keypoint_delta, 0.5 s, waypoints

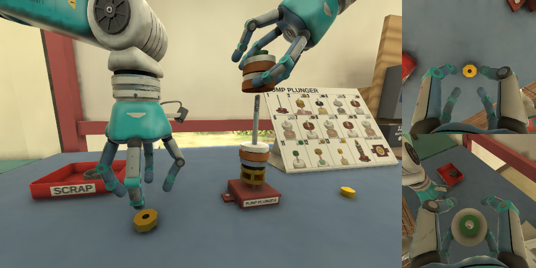R 92 -73 274, -67 65 37, 74 53 41, 67, tips 0 -37 123, 37 0 123, 0 43 123, -43 0 123. L -86 114 196, 0 100 1, 98 0 19, 50, tips 0 32 123, 32 0 123, 0 -32 123, -31 0 123. Base. Head 8 10. Camera 179, 0 17 99, 100 0 0

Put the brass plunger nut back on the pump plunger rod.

R501511500511509505489493494t500500500i500500500m500459484r540500485 L500532497488500497512500505t500493498i491500497m500509497r509500497
